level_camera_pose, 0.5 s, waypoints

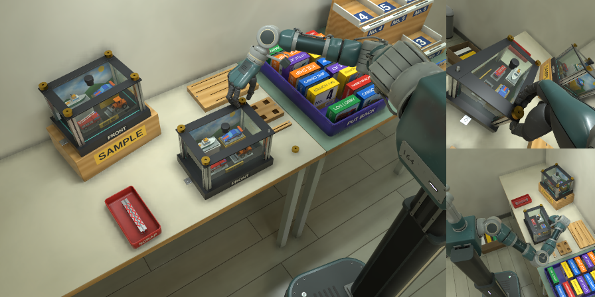R 64 949 979, -1 100 -1, -80 -1 -59, 35, tips 15 22 125, 24 71 125, 6 72 125, -10 40 66, -22 39 60. Base. Camera 1130, 0 78 63, 100 0 0
R516737495499600499420499441035t500500500i500500500m500500500r500500500l500500500 B500500500

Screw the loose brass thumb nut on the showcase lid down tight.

R516737495499600499420499440003t502526494i499486497m500486497r500500497l501501498
